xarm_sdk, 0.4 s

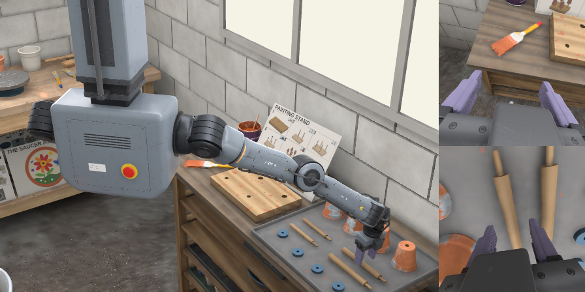R 331 -736 903, 10 9 -99, -71 71 0, 54. L 748 158 1020, 55 -54 -64, -70 -71 0, 94. Base. Camera -1451 -628 2300, 85 20 -48, 22 -98 -1
right.set_servo_cartesian([331.2, -736.2, 903.1, -179.9, 7.7, -134.8])
right.set_gripper_position(488)
left.set_servo_cartesian([747.9, 157.6, 1019.8, -179.7, -50.0, -44.9])
left.set_gripper_position(850)
base.move(0.0, 0.0, 0.0)

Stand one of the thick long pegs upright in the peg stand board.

right.set_servo_cartesian([313.8, -734.2, 903.8, -179.9, 7.7, -135.3])
left.set_servo_cartesian([742.2, 153.9, 1020.0, -179.7, -49.9, -45.9])
base.move(7.2, -5.3, 0.6)
